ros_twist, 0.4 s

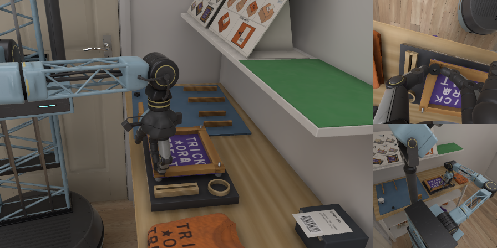R 553 446 88, 0 0 -100, -100 -3 0, 27, tips 0 -26 176, 30 125 157, 0 24 178, -30 119 162. Base. Camera 1329 225 621, -83 32 -45, 34 94 4

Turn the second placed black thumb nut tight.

twist: {linear: {x: 0.000, y: 0.000, z: 0.000}, angular: {x: 0.00, y: 0.00, z: 0.00}}
gripper: {position: 0.008}
thumb: {thumb_x: 0.000, thumb_y: 0.024, thumb_z: -0.010}
index: {index_x: 0.000, index_y: -0.026, index_z: 0.019}
middle: {middle_x: 0.000, middle_y: -0.032, middle_z: -0.015}
ring: {ring_x: 0.000, ring_y: -0.033, ring_z: 0.027}
cmd_vel: {linear: {x: 0.000, y: 0.000}, angular: {z: 0.000}}
